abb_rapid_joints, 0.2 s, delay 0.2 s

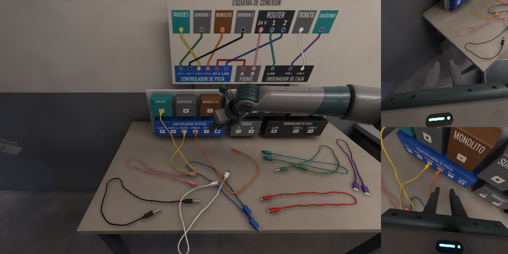R joints 100 37 -102 107 68 -59 52, 715 -111 163, 52 24 -82, 43 -90 1, 30. L joints 116 96 -98 107 106 -76 -23, 502 555 245, 47 -33 -82, -57 -82 1, 30. Torso joints 647. Base. Head 0 36. Camera 139 1 589, 81 0 -59, 0 -100 0
T_ROB_R: MoveAbsJ [99.7,37.2,-101.6,106.8,68.1,-58.6,52.5], vmax, fine, tool0;
T_ROB_R: g_MoveTo 30.2;
T_ROB_L: MoveAbsJ [116.0,96.3,-98.1,106.8,106.4,-75.5,-23.0], vmax, fine, tool0;
T_ROB_L: g_MoveTo 29.6;
Set_torso [647.5];
Set_base [0.0,0.0,0.0];
Set_head [-0.1,36.0];

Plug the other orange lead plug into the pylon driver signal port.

T_ROB_R: MoveAbsJ [94.1,50.4,-100.5,97.5,92.2,-47.4,-1.4], vmax, fine, tool0;
T_ROB_L: MoveAbsJ [116.0,96.2,-98.0,106.7,106.3,-75.6,-22.9], vmax, fine, tool0;
